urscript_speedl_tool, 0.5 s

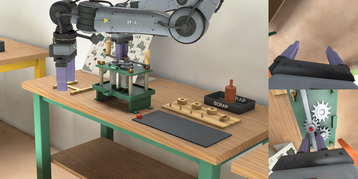R -47 458 1992, 0 100 -1, -69 0 -72, 25. L -197 380 1296, 0 100 0, -9 0 -100, 94. Camera 673, 1 29 96, 100 -2 0

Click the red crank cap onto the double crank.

speedl(in_tool([0.000, 0.000, 0.000, 0.00, 0.00, 0.00]), a=5) # right
rq_move(175) # right
speedl(in_tool([0.000, 0.000, 0.000, 0.00, 0.00, 0.00]), a=5) # left
rq_move(0) # left
